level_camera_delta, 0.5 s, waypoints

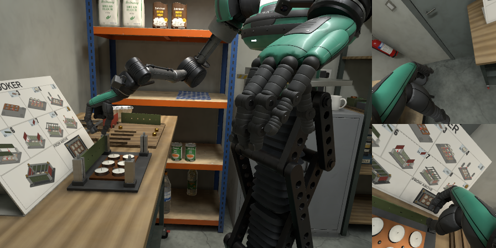R -263 216 763, -10 99 3, -98 -11 16, 16, tips 15 31 124, 24 62 125, 7 62 125, -10 40 66, -21 39 60. L 114 78 303, 1 100 -1, 88 0 48, 96, tips 15 12 123, 21 -106 124, 4 -106 125, -13 -107 122, -28 -104 102. Base. Camera 1191, 1 24 97, 100 -3 0

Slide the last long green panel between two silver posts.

R517498694498567498501t500500500i500500500m500500500r500500499l500500500 L500500501 B500500500
